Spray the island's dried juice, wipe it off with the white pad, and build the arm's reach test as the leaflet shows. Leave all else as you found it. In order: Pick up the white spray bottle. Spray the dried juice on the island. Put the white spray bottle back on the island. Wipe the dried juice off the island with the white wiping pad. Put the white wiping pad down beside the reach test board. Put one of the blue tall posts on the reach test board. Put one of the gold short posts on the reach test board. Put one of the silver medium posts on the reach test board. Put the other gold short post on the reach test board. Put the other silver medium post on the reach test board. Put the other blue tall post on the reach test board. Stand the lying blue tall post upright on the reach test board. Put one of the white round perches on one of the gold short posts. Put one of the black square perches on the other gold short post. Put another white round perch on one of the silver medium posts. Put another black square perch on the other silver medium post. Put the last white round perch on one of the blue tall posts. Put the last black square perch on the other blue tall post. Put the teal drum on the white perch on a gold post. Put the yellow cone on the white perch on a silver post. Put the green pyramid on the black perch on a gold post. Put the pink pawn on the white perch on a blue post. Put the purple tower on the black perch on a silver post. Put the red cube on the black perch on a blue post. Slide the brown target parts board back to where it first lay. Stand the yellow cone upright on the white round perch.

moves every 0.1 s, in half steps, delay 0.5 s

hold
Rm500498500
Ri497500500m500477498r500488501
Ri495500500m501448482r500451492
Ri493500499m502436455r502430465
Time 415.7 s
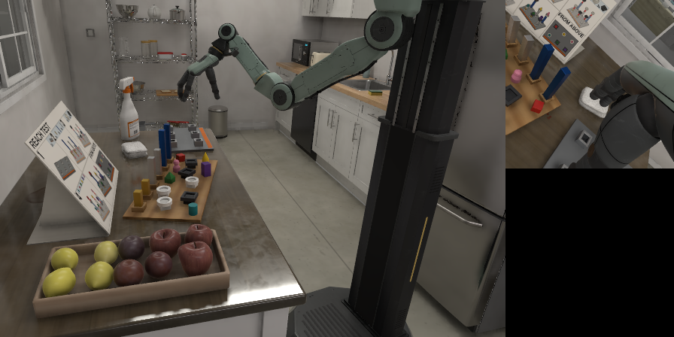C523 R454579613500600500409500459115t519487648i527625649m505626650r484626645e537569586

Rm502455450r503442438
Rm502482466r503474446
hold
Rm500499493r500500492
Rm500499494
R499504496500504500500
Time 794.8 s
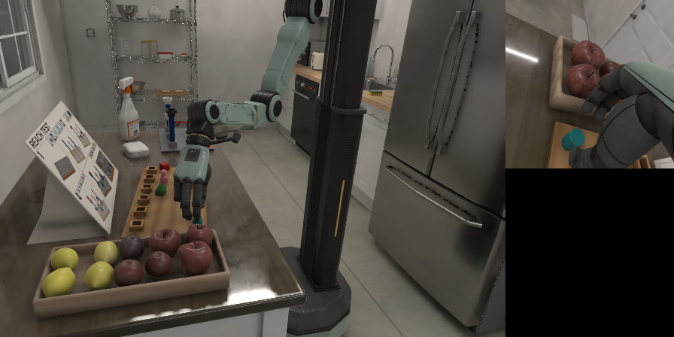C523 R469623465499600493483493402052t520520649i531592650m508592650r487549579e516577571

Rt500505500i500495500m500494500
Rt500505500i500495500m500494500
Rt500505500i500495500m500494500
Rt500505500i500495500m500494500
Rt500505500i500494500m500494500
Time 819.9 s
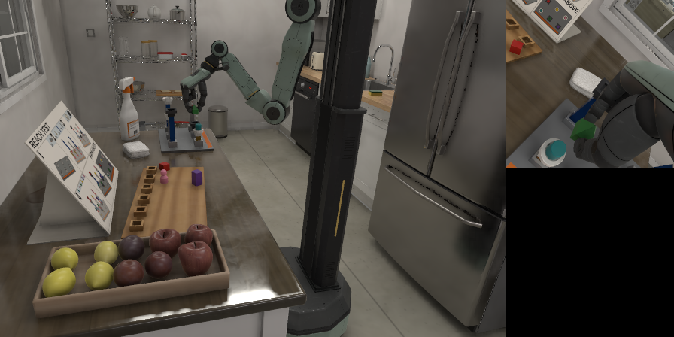C523 R445596633500600499409500458011t520535648i521575650m508555575r487551568e531594628

R500528506
hold
hold
hold
R498504499502496501500
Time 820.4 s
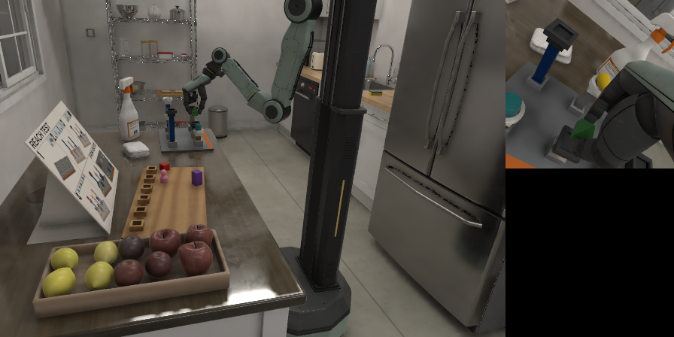C523 R442606656500600499402500480011t520534648i521575650m508555575r487551568e533594631

R500506500501492503500
R500506500501490503500
R500506500501490503500
R500510500
R502514501
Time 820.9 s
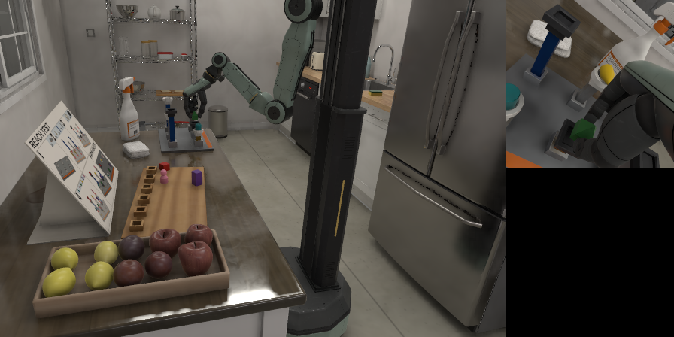C523 R442609657500600500402500481011t520534648i521575650m508555575r487551568e534595630

R500514500
R501512498
R501508498
hold
hold
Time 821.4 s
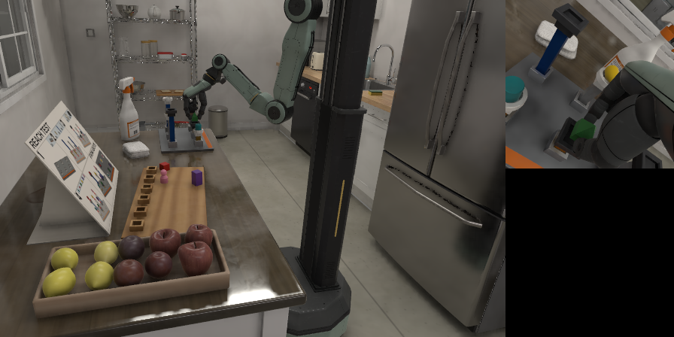C523 R442611657498600501404499473011t520534648i521575650m508555575r487551568e535595630

R500504500t500505499i501495499
Rt499500500i500499500
Rt500499500i500501500
hold
Rt501499500i500501500
R499496502i500501500
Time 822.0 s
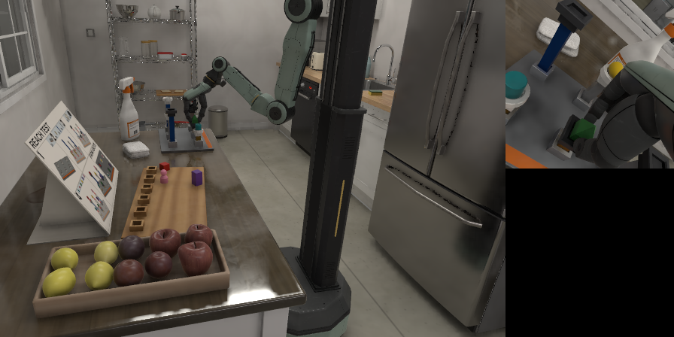C523 R442614657498600501404498473011t520534648i521575650m508555575r487551568e536595629

R500480500t500495500i499506500m500500501r500500501
R500458500t500491500i499510500m500500502r500498505
R500434500t500490500i499512500m500499505r500499506
R500422500t499494500m500497509r500499506
R500432500m500498509r500499506
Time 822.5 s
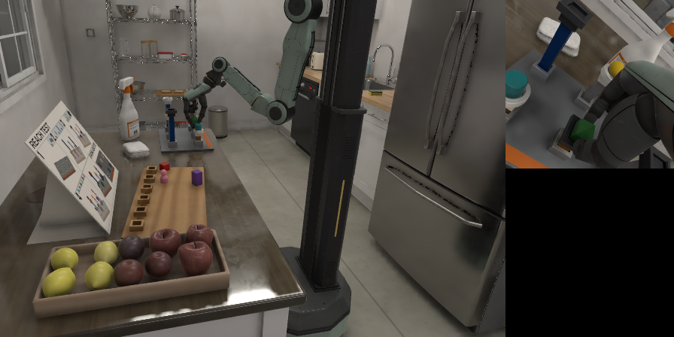C523 R442614657498600501404499473014t520533648i521576650m508555575r487551568e536595629

R500452500m500500507r500498505
R500474500m500501505r500499504
hold
hold
hold
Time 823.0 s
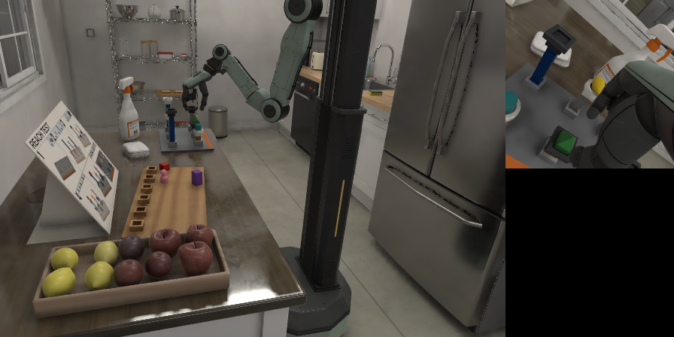C523 R442599657498600501404498473029t520522648i520589650m508552583r487550575e530594632

Ri500501500m499500501
Rt500492502i501510502m499501514
Rt500480502i504521502m498512537
Rt501472500i508528499m498545554
Rt501477498i509523497m501567542
Rt500485497i507514497m502557519
Rt500493498m502527502
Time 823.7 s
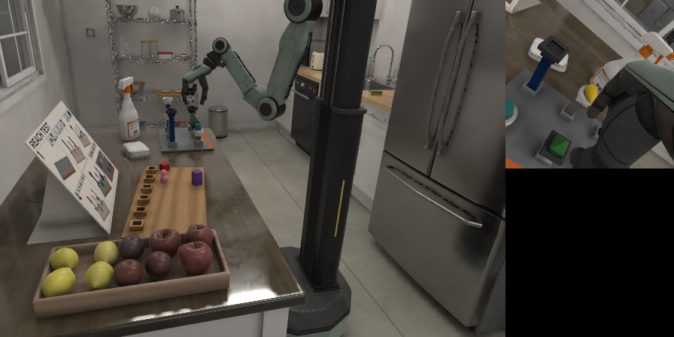C523 R442594657498600501404499473030t519522648i520590650m508553590r487549579e526592635

Rm501511500
hold
hold
hold
hold
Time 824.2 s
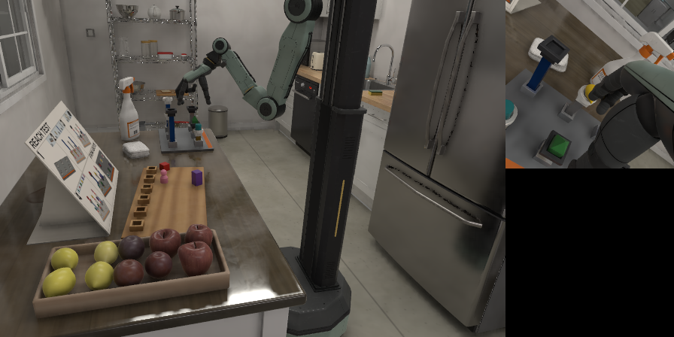C523 R442594657498600501404499473110t520491649i530624649m507615650r487549579e526592635

R498482493500498500500t500506501i500495501m500498500
R496464480500496500500t500509501i500491501m500495500
R494464452500488500500t500511501i500489501m500491500
R493472422498480499500t500511500i500490500m500490500
R491480405498476499500t500511500i500490500m500489500
R489488398498474499500t500511500i500490500m500490500
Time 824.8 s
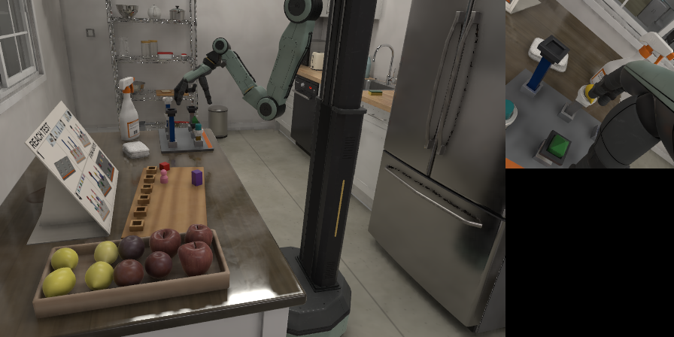C523 R442594657498600501404498473115t519487647i531625649m508626650r487549579e526592635

R489498396498472499500t500511500i500490500m500489500
R491504396497472501500t500511500i500490500m500489500
R491506396496470501500t500509500i500490500m500489500
R491508396496470501500t500503500i500495500m500490500
R491512396497470501500t500502500i500496500m500495500
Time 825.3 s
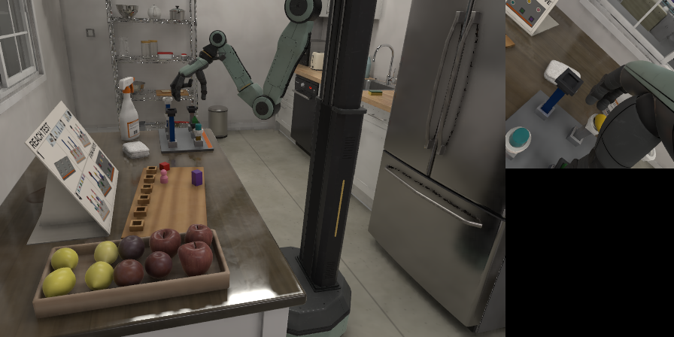C523 R440586641498600501408499460089t520503649i531609650m508614650r487549579e521591633

R493516397497468501500t500499500i500499500m500499500
R493518397496468501500t500504500i500496500m500499500r500500499
R493520397496468501500t499500500i500499500m500498500r500500501
R493522397496468501500t500502500i500499500r500500501
R493524399496468501500i500501500
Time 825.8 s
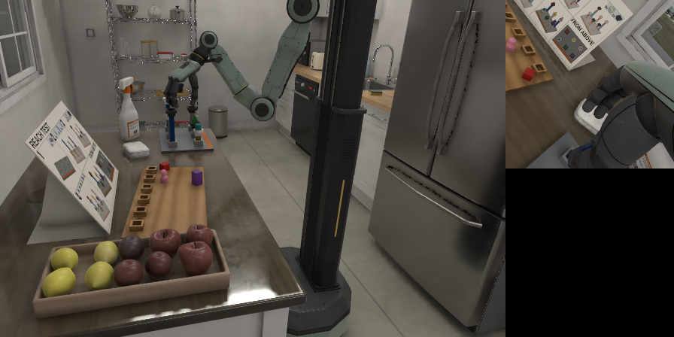C523 R437587612498600499423498437058t520518649i531594650m508596650r487549579e518591626

R493526399496466501500
R493528399495466503500
R494532401495466503500
R495536404497466501500
R495542404497466501500
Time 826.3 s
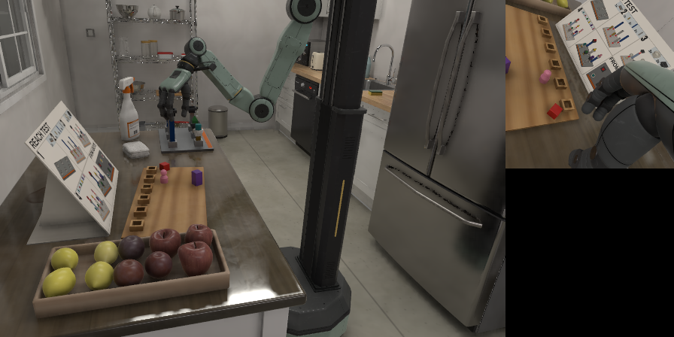C523 R435592583499600497446497416054t519519649i531592650m508593650r487548580e514590618

R495546406495466503500
R495552417496470501500
R497558430497474501500
R499554458497484503500
R499546485
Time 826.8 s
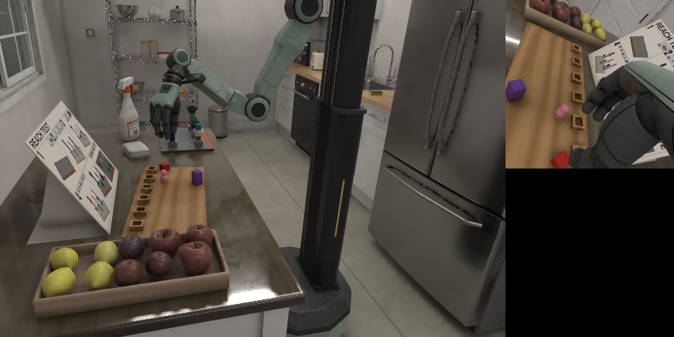C523 R433600555500600496476496403053t520520649i531592650m508593650r487549580e508586609

R498526499497500501500
R499508502
hold
hold
R500514500t500503500i500496500m500496500
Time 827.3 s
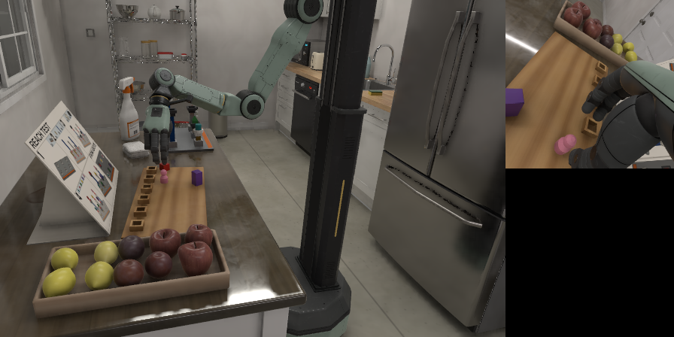C523 R432614535500600494502494400053t520520649i531592650m508593650r487549580e502582601

R500526500t500505500i500495500m500495500
R502532501i500494500m500495500
R500532500t500504500i500494500m500495500
R500532500t500504500i500494500m500495500
R500532500t500504500i500494500m500495500
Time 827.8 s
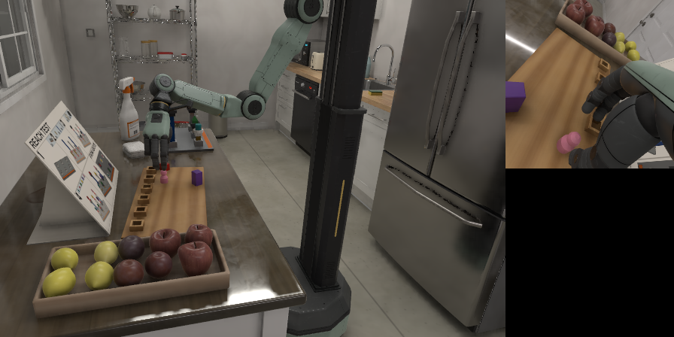C523 R432618534500600493502493400053t520520649i531592650m508593650r487549580e503583601

R502530501t500504500i500494500m500495500
R500526500t500505500i500494500m500495500
R500514500t500505500i500494500m500495500
Rt500505500i500494500m500495500
Rt499505500i500494500m500495500
